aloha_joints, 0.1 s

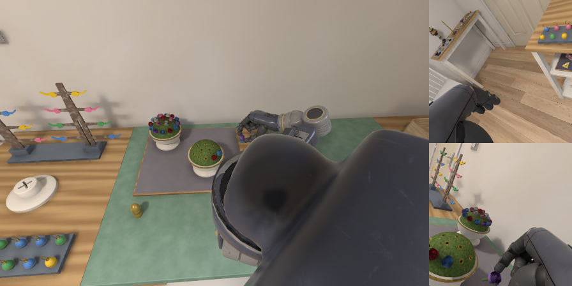R joints 76 36 25 83 56 -112 -56, 257 -596 161, 49 15 -86, 87 -21 45, 7, tips 15 30 124, 16 61 125, 7 44 71, -10 40 63, -21 40 57. L joints 83 72 -46 100 73 -98 3, 423 442 294, 0 0 -100, -100 0 0, 96, tips 15 12 123, 21 -106 124, 4 -106 125, -13 -107 122, -28 -104 102. Torso joints 531. Base. Head -60 43. Camera 73 -72 638, 36 -63 -68, -87 -50 0
[1.446, 1.259, -0.802, 1.748, 1.269, -1.711, 0.048, 1.00, 0.015, 0.012, 0.123, 0.021, -0.106, 0.124, 0.004, -0.106, 0.125, -0.013, -0.107, 0.122, -0.028, -0.104, 0.102, 1.333, 0.630, 0.445, 1.449, 0.981, -1.962, -0.980, 0.07, 0.015, 0.030, 0.124, 0.016, 0.061, 0.125, 0.007, 0.044, 0.071, -0.010, 0.040, 0.063, -0.021, 0.040, 0.057, 0.531, 0.000, 0.000, 0.000, -1.051, 0.751]

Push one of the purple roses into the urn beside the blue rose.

[1.447, 1.258, -0.802, 1.749, 1.268, -1.710, 0.047, 1.00, 0.015, 0.012, 0.123, 0.021, -0.106, 0.124, 0.004, -0.106, 0.125, -0.013, -0.107, 0.122, -0.028, -0.104, 0.102, 1.308, 0.551, 0.455, 1.427, 1.118, -1.899, -0.940, 0.04, 0.016, 0.032, 0.124, 0.016, 0.059, 0.124, 0.007, 0.044, 0.071, -0.010, 0.041, 0.063, -0.021, 0.040, 0.057, 0.532, 0.000, 0.000, 0.000, -1.048, 0.751]
